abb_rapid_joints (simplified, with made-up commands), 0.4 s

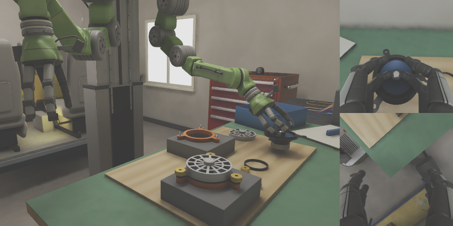R joints 53 -22 83 56 127 149 107, 358 -502 233, 15 2 -99, 78 -61 11, 126, tips 18 -74 147, 18 74 147, -18 74 147, -18 -74 147. L joints -6 -27 73 36 1 -38 111, 641 160 96, 76 0 -64, 0 -100 0, 34, tips 18 25 147, 18 -25 147, -18 -17 146, -18 17 146. Torso joints 791. Base. Camera 907 -726 351, -65 72 -23, 74 67 1
T_ROB_R: MoveAbsJ [52.6,-21.6,83.0,56.5,127.2,149.3,107.4], v10, fine, tool0;
T_ROB_R: g_MoveTo 126.1;
T_ROB_R: Set_thumb [18.4,-73.8,146.7];
T_ROB_R: Set_index [18.4,73.7,146.7];
T_ROB_R: Set_middle [-18.4,73.7,146.7];
T_ROB_R: Set_ring [-18.4,-73.7,146.7];
T_ROB_L: MoveAbsJ [-5.9,-26.6,72.9,35.7,1.1,-37.7,110.5], v10, fine, tool0;
T_ROB_L: g_MoveTo 33.5;
T_ROB_L: Set_thumb [18.4,24.7,146.5];
T_ROB_L: Set_index [18.4,-24.8,146.8];
T_ROB_L: Set_middle [-18.4,-16.6,145.8];
T_ROB_L: Set_ring [-18.4,17.3,145.7];
Set_torso [791.2];
Set_base [0.0,0.0,0.0];

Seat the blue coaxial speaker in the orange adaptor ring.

T_ROB_R: MoveAbsJ [52.7,-21.7,83.0,56.6,127.2,149.3,107.4], v10, fine, tool0;
T_ROB_L: MoveAbsJ [-10.1,-43.7,86.1,47.2,6.0,-46.2,110.2], v200, fine, tool0;
T_ROB_L: g_MoveTo 33.8;
T_ROB_L: Set_thumb [18.4,25.4,146.9];
T_ROB_L: Set_index [18.4,-25.1,146.9];
T_ROB_L: Set_middle [-18.4,5.3,135.7];
T_ROB_L: Set_ring [-18.4,-4.5,135.9];
